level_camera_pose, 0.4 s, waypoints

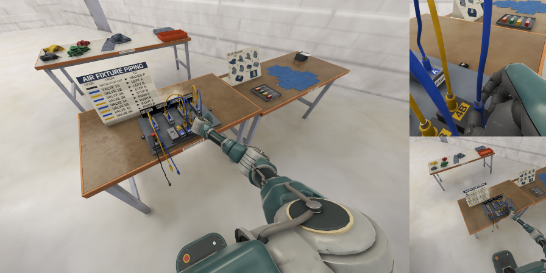R -24 632 656, -33 79 52, 74 -12 66, 2, tips 20 34 106, 18 58 108, 6 43 68, -10 40 61, -20 36 57. Base. Head -23 50. Camera 1562, 0 77 63, 100 0 0
R494658414467579552574488566002t500500500i500500500m500500500r500500500l500500500 B500500500 E500500

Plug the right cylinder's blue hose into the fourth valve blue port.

R494661414467579552574488566000t500520487i505480486m500500501l501500500 E500499
